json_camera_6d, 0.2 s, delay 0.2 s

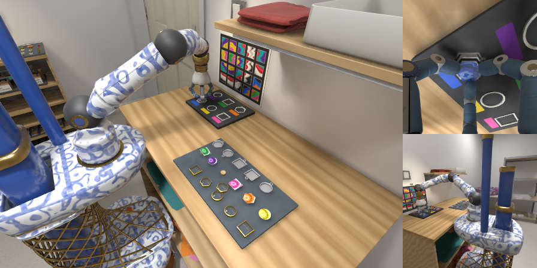R 3 -176 1067, 3 78 63, 89 27 -37, 26, tips 0 -22 132, 18 10 132, -17 10 132. Base. Camera 556, -2 -78 -63
{"arm": {"position": [0.003, -0.176, 1.067], "rotation": [0.456, -0.567, 0.686, 0.890, 0.267, -0.370], "gripper": 0.026, "thumb": [0.000, -0.022, 0.132], "index": [0.018, 0.010, 0.132], "middle": [-0.017, 0.010, 0.132]}, "base": [0.000, 0.000, 0.000]}

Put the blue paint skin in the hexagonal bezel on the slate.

{"arm": {"position": [0.003, -0.174, 1.069], "rotation": [0.456, -0.567, 0.686, 0.890, 0.267, -0.370], "gripper": 0.011, "thumb": [0.000, -0.019, 0.131], "index": [0.014, 0.007, 0.130], "middle": [-0.013, 0.007, 0.129]}, "base": [0.000, 0.000, 0.000]}
